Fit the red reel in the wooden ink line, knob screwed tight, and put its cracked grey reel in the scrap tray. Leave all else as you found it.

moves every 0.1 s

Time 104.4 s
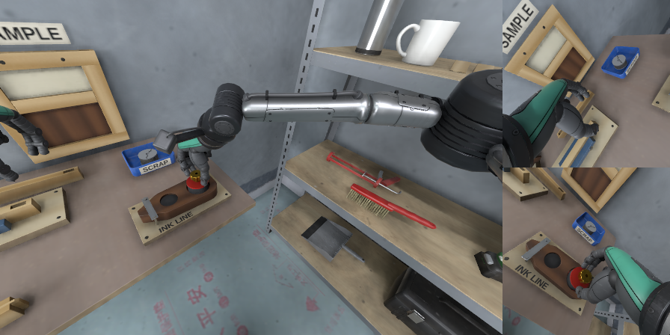C540 R469575340501600500422501562040t515519624i524574625m506574626r490541564l479539558e570518305 L395557321500600500523500403060t515491624i523416626m506416625r490460566l479461559e372533221

R500499502500454502500r500500502
R500499502500454501500
R500499502500452501500
R500500501500449501500
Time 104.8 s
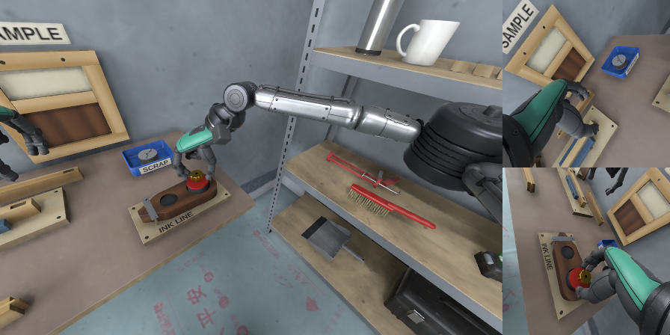C540 R469575340501600500400501501040t515519624i524574625m506574626r490541566l479539560e569528307 L395557321500600500523500403060t515491624i523416626m506416625r490460566l479461559e372533221

R500500501500445501500
R500500500500441500500e444508506
R500499500500440500500
R499499500500444500500
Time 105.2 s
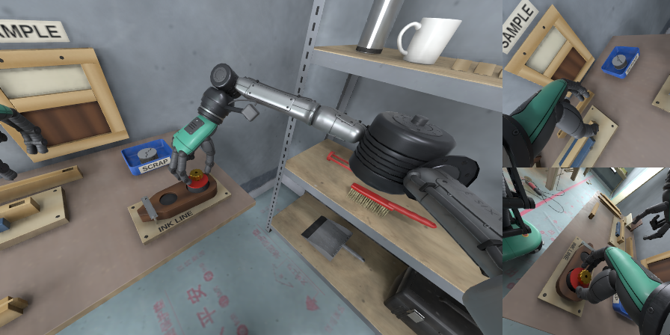C540 R470574340500600500430500428040t515519624i524574625m506574626r490541566l479539560e548533309 L396556321500600500523500403060t515491624i523416626m506416625r490460566l479461559e372533221

R499499500501449500500
R500499500501465500500
R501499500
R502500500501497498500
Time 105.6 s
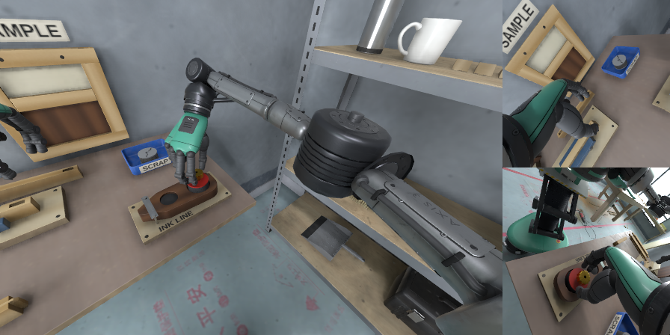C540 R469574340499600499473499404040t515519624i524574625m506574626r490541566l479539560e528531305 L396556321500600500523500403060t515491624i523416626m506416625r490460566l479461559e373533221

hold
R500499500t500502500i499498500m500497499
R500499500500502500500t500507500i499493500m500492499
R500499500500505500500t500512500i500488500m500488500
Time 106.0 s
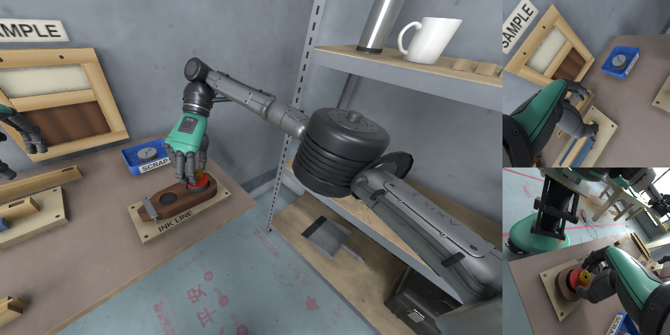C540 R470574340500600500473500404035t515522624i523572625m506571625r490541566l479539560e528531305 L396556321500600500523500403060t515491624i523416626m506416625r490460566l479461559e373533221

R501500500500520500500t500511500i500488500m500489500e532500509
R500500500501539500500t501500500i500500499m500501500
R501500500500553500500t501507498i499499499m500498498r500500498l500500498
R501501500500560500500t502513496i499496498m500495497r500500497l501500497e572502504
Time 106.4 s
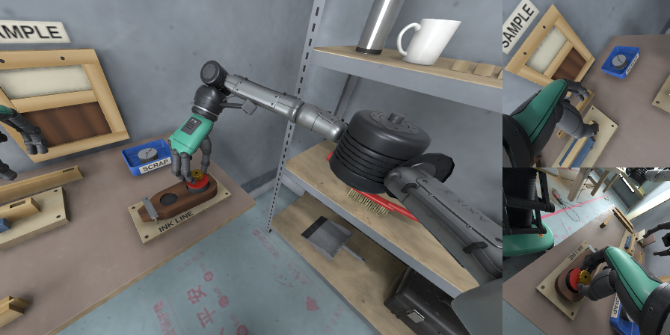C540 R469574340501600501432501427026t515526624i524566625m506568626r490541566l479539559e547533309 L395556321500600500523500403060t515491624i523416626m506416625r490460566l479461559e372533221

R500499500500561500500t502515495i499494498m500492496r500500497
R500499499500558501500t502515496i499491498m500489497r500500497l501501497e553485494
R500499499500555501500m500489497r500500497e540476492
R500499499500550501500m500490497r500500497l500500498
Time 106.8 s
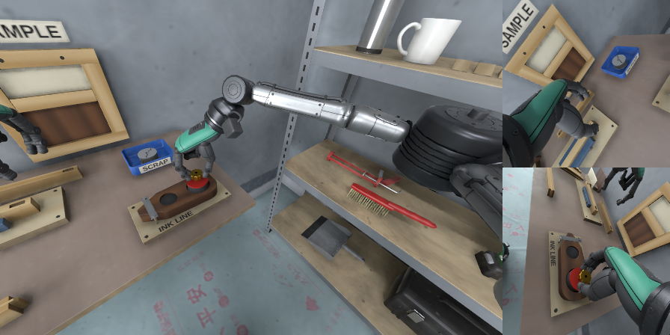C540 R469574340501600500400501500023t515528624i524565625m506566625r490541562l479540555e568527307 L396556321500600500523500403060t515491624i523416626m506416625r490460566l479461559e372533221

R501500499500546501500r500500497l500500498e513471493
R501500499500545500500
R501500499500546499500r500501497l500501498e495482498
R500500499500547499500
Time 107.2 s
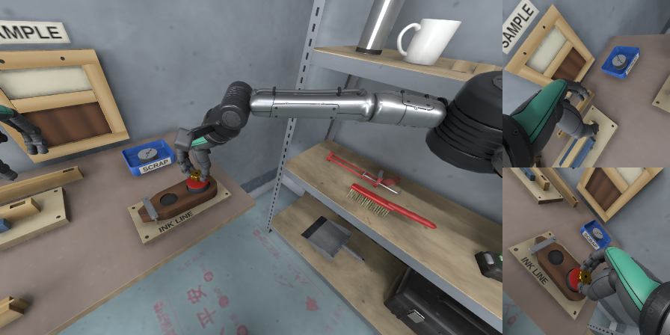C540 R469574340500600499421500561023t515528624i524566625m506567626r490541559l479540553e571517305 L396556321500600500523500403060t515491624i523416626m506416625r490460566l479461559e373533221

R500500499500551499500
R500500499500557499500r499501499l500501498
R500501500501562498500
R501501500501563498500e443494501
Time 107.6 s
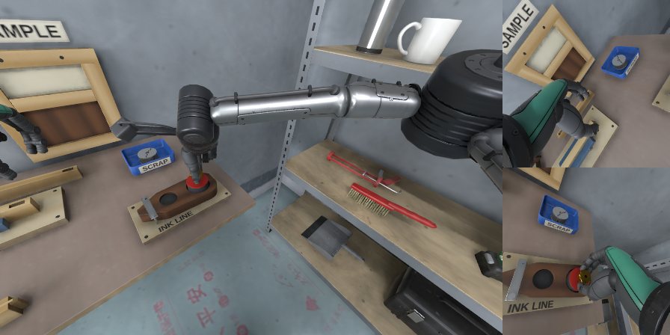C540 R469574340499600499487501599023t515528624i524565625m507566625r490542557l478542551e557513306 L396556321500600500523500403060t515491624i523416626m506416625r490460566l479461559e372533221

R501500500500563498500r500501499
R500500500500563498500e440506495
R500500500500563498500
R500500500500562498500
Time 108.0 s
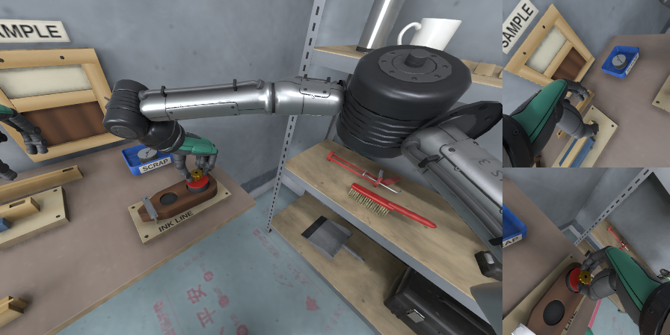C540 R469574340499600500569501572023t515527624i524565625m507566625r490543556l478542551e534515305 L396556321500600500523500403060t515491624i523416626m506416625r490460566l479461559e373533221

R500500500500545499500
R500500499500521499500
hold
hold
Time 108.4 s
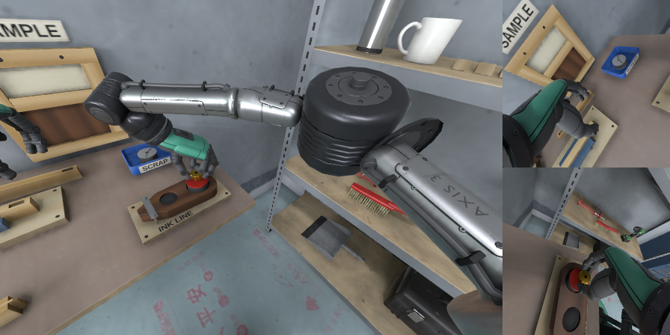C540 R469574340500600500592500539023t515527624i524565625m507566625r490543556l478542551e525520302 L396556321500600500523500403060t515491624i523416626m506416625r490460566l479461559e372533221

R500500500500497500500t502515496i498493498m499492497
R500500500500492500500t501507499i499497500m500496499
R500500500500472501500t500499500i501500500m501500500e520483504
R501500500500451501500i500501500m501501500e538473506
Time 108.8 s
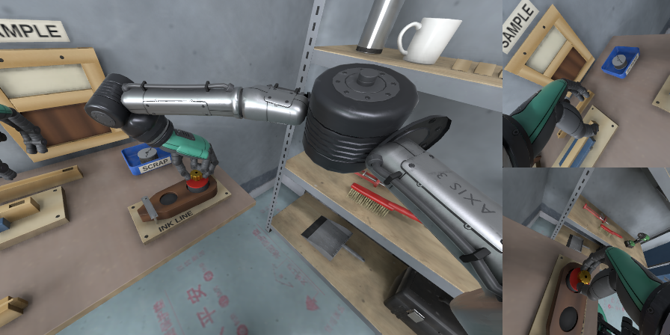C540 R469574340500600500584500554024t516527624i524566626m506567626r490543556l478542551e528517303 L396556321500600500523500403060t515491624i523416626m506416625r490460566l479461559e373533221

R502500499500440501500t500498500i500501500m500501500
R501501499499438500500t500498500i500502500m500502500
R500499499500438501500t499497500i500504500m500504500
R500499499500438501500t499494500i500507500m500507500r500500503l500499504
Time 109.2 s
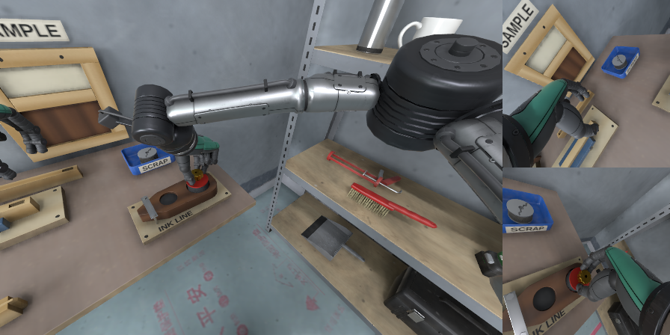C540 R469574340500600500513500599030t516524624i525569626m507569626r490543556l478542551e550512306 L396556321500600500523500403060t515491624i523416626m506416625r490460566l479461559e373533221

R501498499500437501500i499506500r500499504l500499503e556509499
R501499500500438501500r500498507l501498505
R501499500500444502500t500499500l500500503
R501500501499451502500r500501503l500500503e524516498
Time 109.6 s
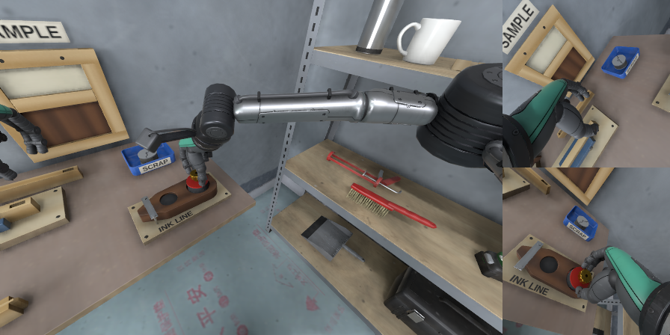C540 R469575340501600500433501575041t515519624i524574626m507575626r490541563l478540556e568517305 L395556321500600500523500403060t515491624i523416626m506416625r490460566l479461559e372533221

R500498502499454502500r500500502l500500502
R500498502500455501500r500500502
R501499501500454501500l500500501e495520504
R501500501500452501500r500499501l501500501
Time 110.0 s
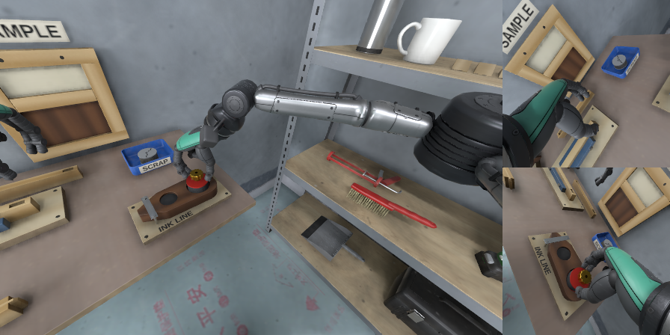C540 R470574340501600500402501519041t515519624i524574626m507575626r490541565l478540558e571524306 L396556321500600500523500403060t515491624i523416626m506416625r490460566l479461559e372533221

R500499501500449501500r500499501
R500500501500445501500e458517508
R500500501500441501500l500499501
R499500500500440500500
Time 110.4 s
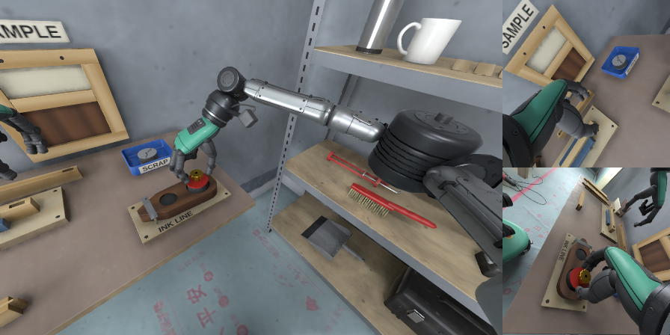C540 R470574340500600500417500445041t515519624i524574626m507575626r490540566l479539559e555532309 L396556321500600500523500403060t515491624i523416626m506416625r490460566l479461559e372533221

R499500499500444500500
R500499500501449500500
R501499500501465499500
hold
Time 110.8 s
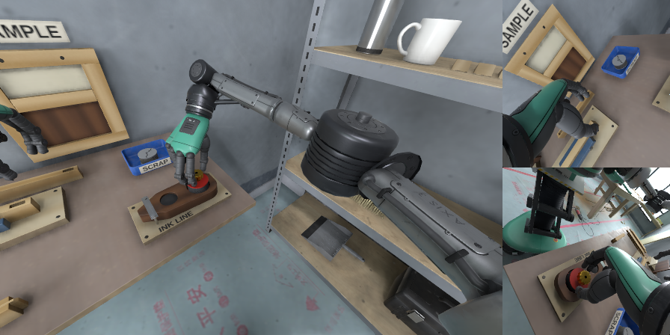C540 R470574340499600499471499404041t515519624i524575626m507575626r490540566l478539559e529531305 L396556321500600500523500403060t515491624i523416626m506416625r490460566l479461559e373533221

hold
R501500501501500499500
hold
hold
